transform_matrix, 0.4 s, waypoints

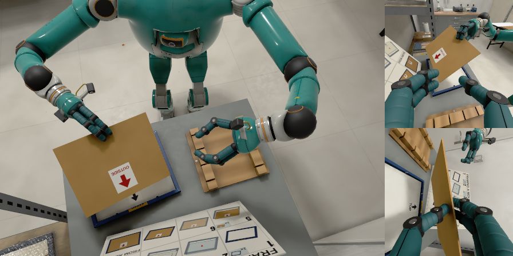R 560 -207 207, 64 73 -23, 20 13 97, 0, tips 0 -7 144, 12 8 146, -12 7 146. L 615 50 240, -1 -89 -46, -100 2 -2, 35, tips 0 27 146, 12 -26 146, -12 -26 146. Camera 852 1 858, -42 4 -91, 6 100 2
right matrix: -0.741 0.199 0.641 0.560 0.669 0.130 0.732 -0.207 0.063 0.971 -0.230 0.207; gripper: 0.000; thumb: 0.000 -0.007 0.144; index: 0.012 0.008 0.146; middle: -0.012 0.007 0.146
left matrix: -0.021 -1.000 -0.006 0.615 -0.463 0.015 -0.886 0.050 0.886 -0.016 -0.463 0.240; gripper: 0.035; thumb: 0.000 0.027 0.146; index: 0.012 -0.026 0.146; middle: -0.012 -0.026 0.146

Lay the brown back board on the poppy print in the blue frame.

right matrix: -0.625 0.407 0.666 0.582 0.736 0.022 0.677 -0.199 0.261 0.913 -0.313 0.178; thumb: 0.000 0.011 0.135; index: 0.012 -0.010 0.137; middle: -0.012 -0.011 0.137
left matrix: -0.270 -0.941 0.206 0.607 -0.723 0.056 -0.689 0.053 0.636 -0.334 -0.695 0.198; thumb: 0.000 0.028 0.145; index: 0.012 -0.025 0.146
